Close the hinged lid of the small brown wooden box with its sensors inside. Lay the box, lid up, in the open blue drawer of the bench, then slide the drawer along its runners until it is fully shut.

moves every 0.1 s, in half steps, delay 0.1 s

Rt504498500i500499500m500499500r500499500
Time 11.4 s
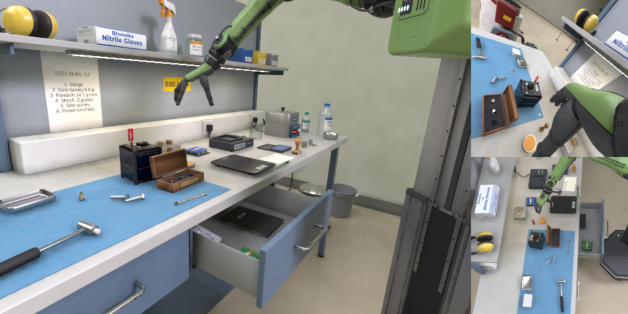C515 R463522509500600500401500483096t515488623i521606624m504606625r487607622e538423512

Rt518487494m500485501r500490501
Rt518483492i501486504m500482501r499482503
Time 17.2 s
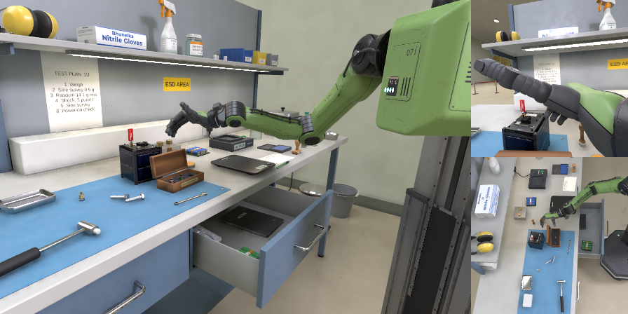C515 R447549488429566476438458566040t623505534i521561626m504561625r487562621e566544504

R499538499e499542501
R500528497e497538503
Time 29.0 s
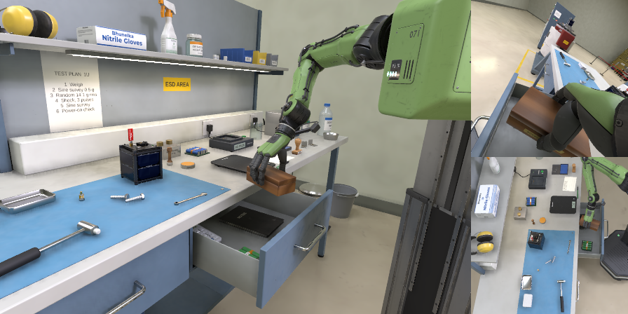C515 R528572458501600496422498437063t514509625i521588626m504588625r488588622e566478529

R501504496501464501500
R501506501500466500500
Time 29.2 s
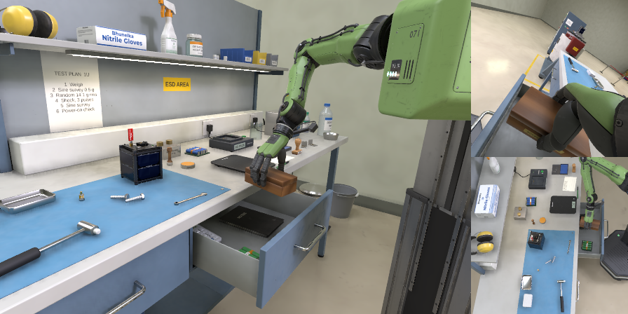C515 R528573457501600496432498427063t514509625i521588626m504588625r488588622e563475528

R500506503499474499500
R500506503499482499500
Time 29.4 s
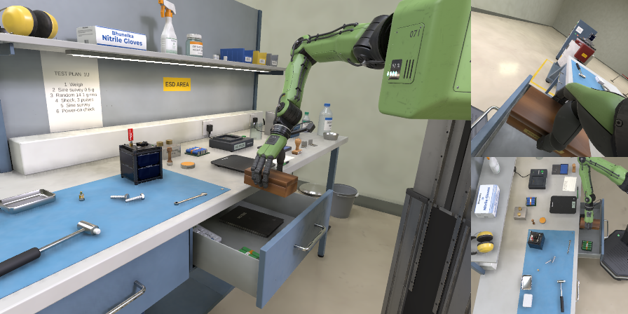C515 R528574458502600496440498420063t514509625i521588626m504588625r488588622e560473526

R501504501500490500500t503544488
R501500499
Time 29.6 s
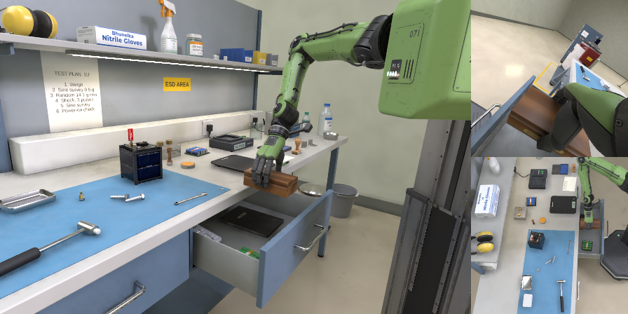C515 R528574458503600496443498418063t514509625i521588626m504588625r488588622e559473526

hold
hold
hold
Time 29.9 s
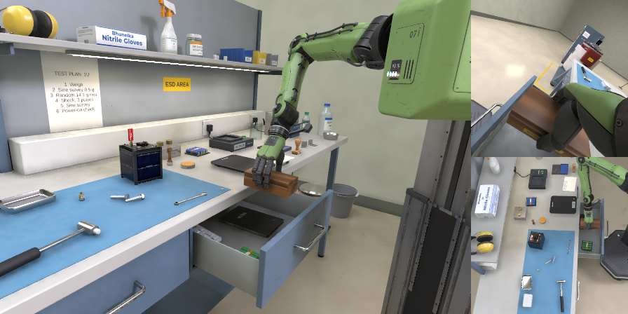C515 R529574458503600496443498418063t515509625i521588626m504588625r488588622e558473526

R500504500
R500514500e500516500
R500526500e499526499
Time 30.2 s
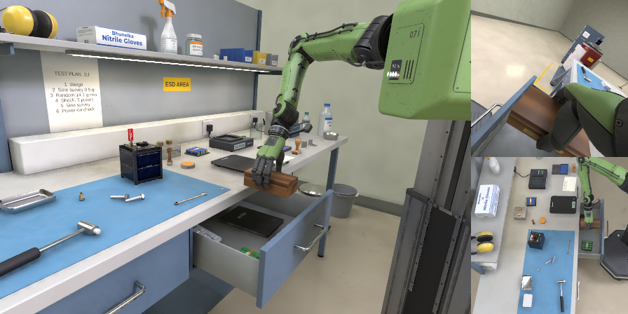C515 R529575458502600496443498418063t515509625i521588626m504588625r488588622e559474526

R500534497e499536499
R500544497e501542501
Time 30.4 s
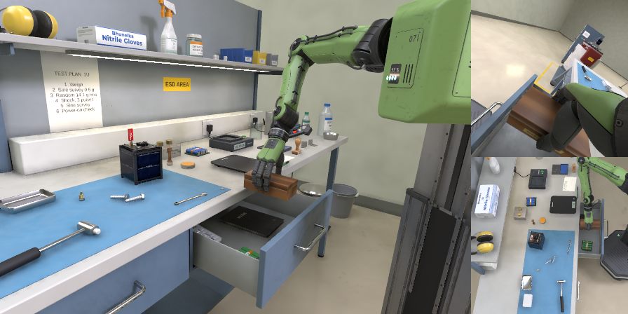C515 R529578458503600496443498418063t515509625i521588626m504588625r488588622e559478526

R499552499e504548501
R499554499e506548503
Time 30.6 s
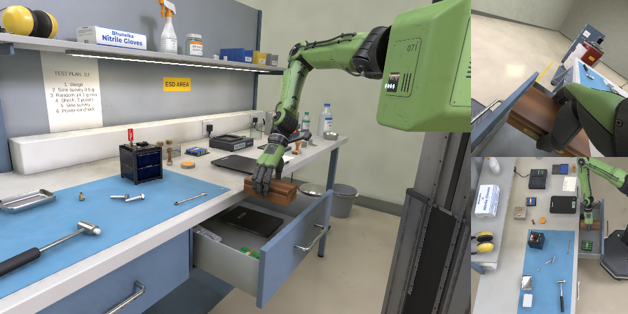C515 R529584458503600496443498418063t515509625i521588626m504588625r488588622e559483526

R499552496e504546501
R497548494e500544500
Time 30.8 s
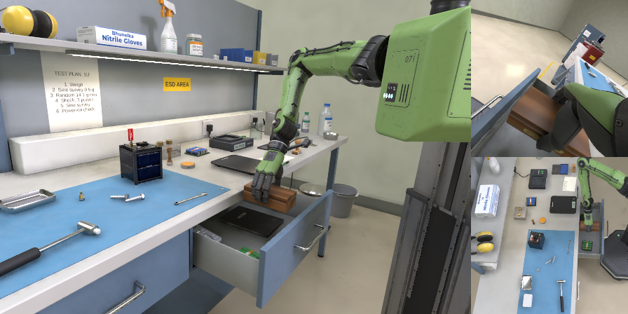C515 R529589459502600496443498418063t515509625i521588626m504588625r488588622e560488526

R497550494e500544500
R497550494e500544500
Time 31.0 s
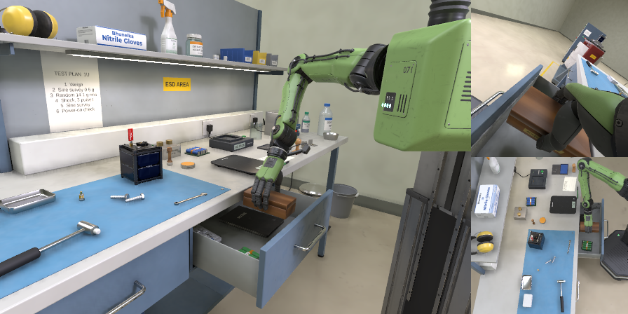C515 R529594459502600496443498418063t515509625i521588626m504588625r488588622e560493526

R498550493e500544500
R498548493e500544500
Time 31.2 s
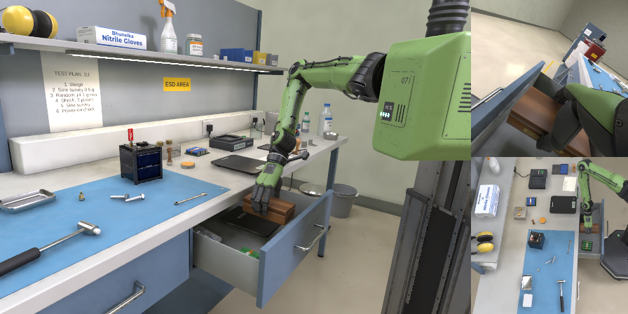C515 R529599459502600496443498418063t515509625i521588626m504588625r488588622e560498526

R497548494e499542499
R497550494e500544500
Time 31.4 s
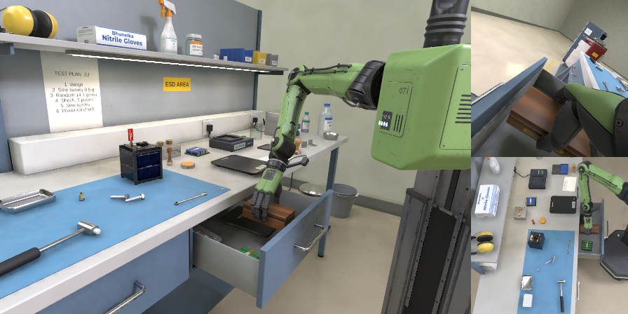C515 R529603459502600496443498418063t515509625i521588626m504588625r488588622e560501526

R497548494e500544500
R497548494e500544500
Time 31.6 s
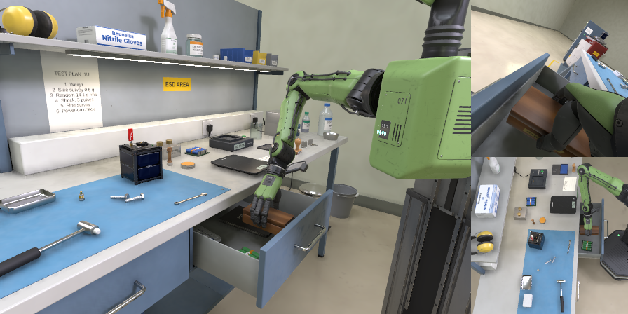C515 R529609459502600496443498418063t515509625i521588626m504588625r488588622e560508526

R497550494e500544500
R497550494e501544501
